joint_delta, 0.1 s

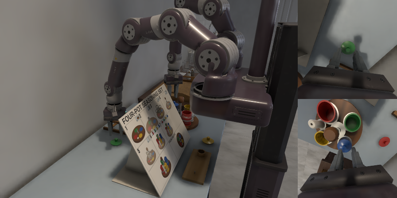R joints 18 31 35 111 0 4 33, 336 -281 142, 0 0 -100, 79 62 0, 28. L joints -12 57 30 70 0 23 -56, 480 97 62, 0 0 -100, 93 37 0, 38. Torso joints 841. Base. Camera -21 843 582, 38 -85 -37, -91 -41 1

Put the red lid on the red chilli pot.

R446525463448502566553510 L500501499499500501499500 B500500500
